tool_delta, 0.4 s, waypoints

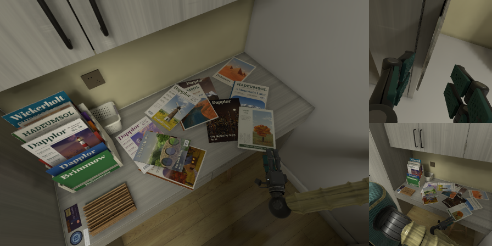R 346 898 395, 8 1 100, 0 -100 1, 56. Base. Camera 909, -6 83 56, 100 7 0

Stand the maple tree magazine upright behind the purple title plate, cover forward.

R500497535500500500460 B500500500
